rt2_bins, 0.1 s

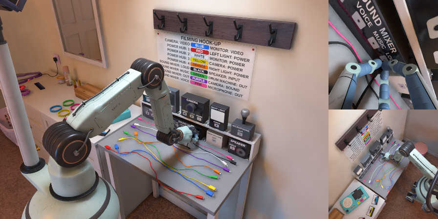R 646 -63 48, 88 -2 -46, 22 -86 46, 4, tips 0 -12 146, 4 2 143, -10 8 146. Base. Camera -289 -666 863, 65 56 -51, 64 -77 -4

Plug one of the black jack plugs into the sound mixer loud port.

0 128 128 128 128 128 128 255 128 128 128 128 128 128 128 128 128 128 128 128
